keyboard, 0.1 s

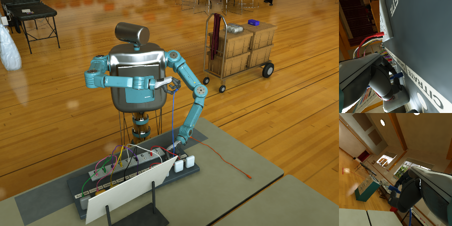R 52 763 1451, 74 67 0, 67 -74 -1, 2, tips 18 33 107, 19 56 108, 6 45 62. L 26 1196 1340, 13 54 -83, 99 1 16, 0, tips 16 -35 106, 19 -55 108, 6 -45 63. Base. Camera 1244, 0 53 85, 100 0 0

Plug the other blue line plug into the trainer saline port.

R> x2 L> a2 r6 s1 thumb -1 4 3 index -1 -4 3
